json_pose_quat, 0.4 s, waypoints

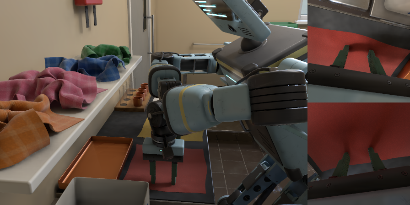R 414 78 13, 0 0 -100, 97 -25 0, 46. L 460 254 13, 0 1 -100, 97 -25 0, 47. Base. Camera 555 933 498, -10 -94 -34, -99 10 -1
{"right": {"position": [0.414, 0.078, 0.013], "rotation": [0.000, -0.790, -0.613, 0.000], "gripper": 0.046}, "left": {"position": [0.460, 0.254, 0.013], "rotation": [0.003, -0.789, -0.614, -0.004], "gripper": 0.047}, "base": [0.000, 0.000, 0.000]}

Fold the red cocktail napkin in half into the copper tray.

{"right": {"position": [0.415, 0.077, 0.011], "rotation": [0.000, -0.793, -0.609, -0.003], "gripper": 0.038}, "left": {"position": [0.460, 0.254, 0.010], "rotation": [-0.002, -0.787, -0.617, -0.003], "gripper": 0.037}, "base": [0.000, -0.001, 0.000]}
